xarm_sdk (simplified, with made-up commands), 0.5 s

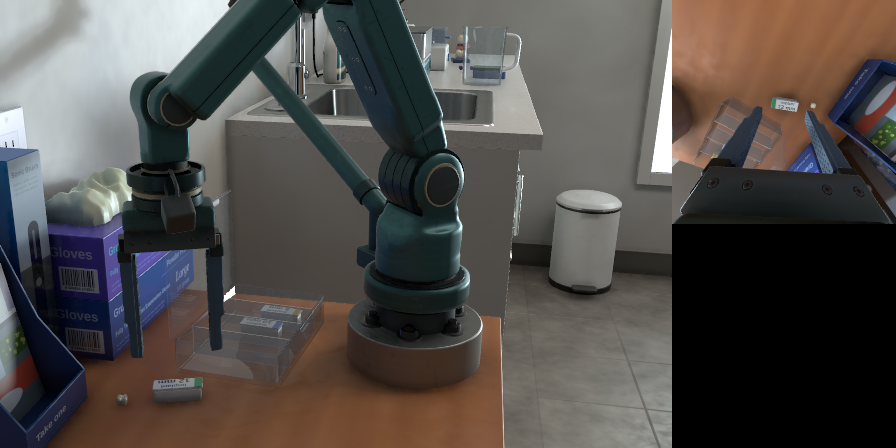R 254 -55 64, 0 0 -100, 94 -35 0, 63. Camera 499 580 397, -53 -79 -31, -83 56 1
arm.set_servo_cartesian([253.6, -55.4, 64.0, -179.8, 0.0, 69.2])
arm.set_gripper_position(674)

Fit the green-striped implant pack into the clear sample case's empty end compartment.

arm.set_servo_cartesian([253.7, -55.4, 54.2, -180.2, 0.1, 64.7])
